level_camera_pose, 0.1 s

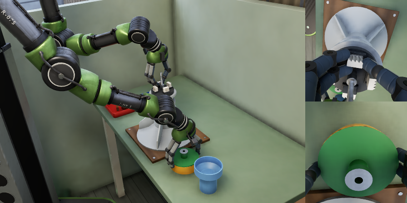R 60 715 883, 0 100 0, -89 0 -46, 100, tips 0 -57 145, 12 60 147, -12 60 147. L -17 511 1116, -3 100 0, 85 3 53, 14, tips 0 17 145, 12 -17 147, -12 -12 145. Base. Camera 759, -4 47 88, 100 8 0
R515679471500600500411500454100t500500500i500500500m500500500 L496628529497600500585503553014t500500500i500500500m500500500 B500500500

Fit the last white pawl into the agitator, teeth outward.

R515679471500600500411500454085t500518501i500484502m500483502 L496628529497600499585503553000t500496499i500506498
